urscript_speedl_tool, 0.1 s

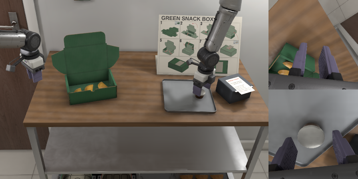R 332 855 1132, 0 100 0, 70 0 72, 68. L -398 749 1056, 0 100 0, -70 0 72, 26. Base. Camera 903, 1 61 79, 100 -2 0

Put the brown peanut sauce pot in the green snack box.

speedl(in_tool([0.002, -0.006, 0.047, 0.00, 0.00, 0.00]), a=5) # right
rq_move(72) # right
speedl(in_tool([0.000, 0.000, 0.000, 0.00, 0.00, 0.00]), a=5) # left
rq_move(185) # left
set_base([0.000, 0.000, 0.00])
